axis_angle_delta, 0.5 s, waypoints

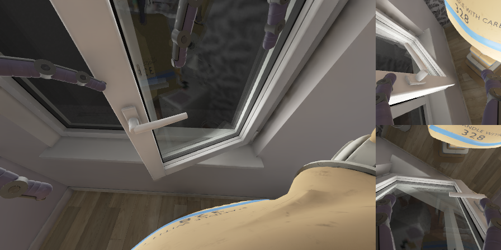R 231 -165 1524, 0 0 -100, 0 100 0, 126, tips 0 -74 146, 0 74 147. L 249 62 1449, -9 -62 -78, -70 60 -39, 126, tips 0 75 146, 0 -74 147. Camera 86 -33 1575, 61 -29 -74, -43 -90 0

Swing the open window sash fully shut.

right position: 0.0 0.0 0.0; rotation: 0.34 -0.94 0.07 0.1
left position: 0.3 -1.9 -1.5; rotation: -0.43 -0.87 0.25 2.0
